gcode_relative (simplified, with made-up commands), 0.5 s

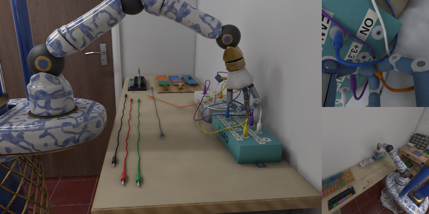R 716 -71 939, 34 0 -94, 94 1 34, 6, tips 0 -8 130, 12 4 133, -12 5 133. Base. Camera 361 -862 1215, 8 95 -31, 100 -8 0

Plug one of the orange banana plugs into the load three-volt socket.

G91 G1 X25.5 Y16.2 Z0.3 A0.0 B0.0 C0.0 S0.0
